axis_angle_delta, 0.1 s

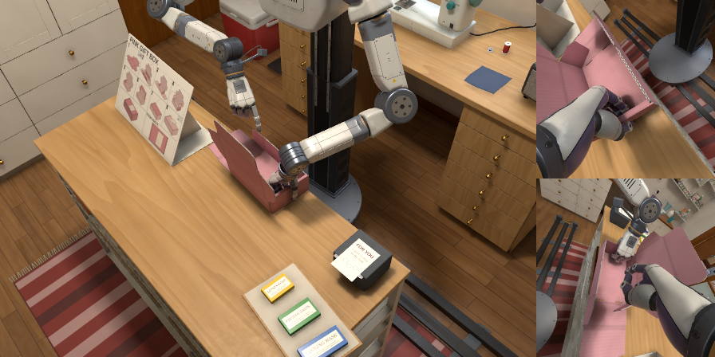R 327 12 1006, 0 0 -100, 49 87 0, 0, tips 33 78 94, 29 110 121, 5 40 64, -10 38 59, -22 38 55. L 399 250 860, 5 32 -95, 11 94 32, 5, tips 16 -37 124, 20 -55 123, 4 -58 123, -12 -57 121, -27 -57 109. Base. Camera 1082 917 2092, -43 -48 -77, -69 72 -7

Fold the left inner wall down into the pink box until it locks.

right position: 0.2 0.1 -0.1; rotation: -0.35 0.93 0.12 0.2; gripper: 0.8; thumb: -0.4 -3.5 2.7; index: -0.4 -0.2 0.2; middle: 0.0 0.4 3.1; ring: 0.0 -0.4 1.7; little: 0.1 -0.3 0.8
left position: -0.2 0.3 -1.3; rotation: 0.92 0.36 0.17 1.6; gripper: 0.0; thumb: 0.4 -3.4 -1.6; index: 0.0 1.2 -0.5; middle: 0.0 0.6 -0.2; ring: 0.0 0.3 -0.1; little: 0.0 0.0 0.0
base: 0.0 0.0 0.0
